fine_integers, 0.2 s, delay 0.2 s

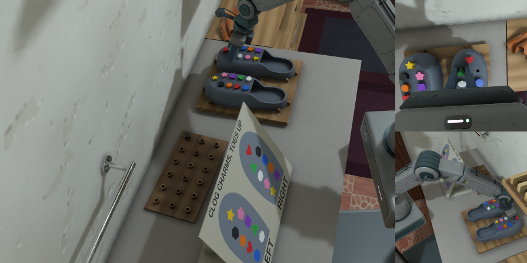R 553 -439 101, 30 -9 -95, -29 -96 0, 18. Base. Camera 564 863 1272, 7 -63 -77, -100 -1 -8
55286,-43857,10139,30234,-4413,4787,1766,0,0,0

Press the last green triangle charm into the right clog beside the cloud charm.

55227,-43866,10590,30337,-4451,4587,923,1,-1,1
